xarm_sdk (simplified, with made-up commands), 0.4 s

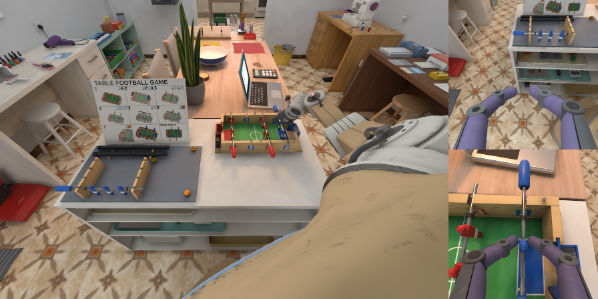R 434 -727 67, 43 -36 -83, -64 -77 0, 12, tips 0 -15 145, 0 13 146. L 407 381 208, 63 -44 -64, -57 -82 0, 17, tips 0 17 146, 0 -17 146. Base. Head -40 48. Camera 78 -51 647, 51 -43 -74, -64 -77 0
right.set_servo_cartesian([433.6, -727.1, 66.6, 179.7, -34.1, -39.7])
right.set_gripper_position(78)
right.move_thumb(0.0, -14.7, 145.0)
right.move_index(0.0, 13.5, 146.1)
left.set_servo_cartesian([406.8, 381.1, 208.4, 180.0, -49.9, -34.9])
left.set_gripper_position(115)
left.move_thumb(0.0, 17.1, 145.9)
left.move_index(0.0, -16.5, 146.4)
base.move(0.0, 0.0, 0.0)
head.move(-40.1, 48.0)

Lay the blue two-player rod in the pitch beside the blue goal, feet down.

right.set_servo_cartesian([434.1, -726.9, 71.3, 179.7, -34.1, -39.7])
right.set_gripper_position(89)
right.move_thumb(0.0, -15.0, 144.9)
right.move_index(0.0, 15.3, 146.3)
left.set_servo_cartesian([406.6, 381.1, 208.5, 179.9, -49.9, -34.9])
left.set_gripper_position(118)
left.move_thumb(0.0, 17.3, 145.9)
left.move_index(0.0, -16.8, 146.5)
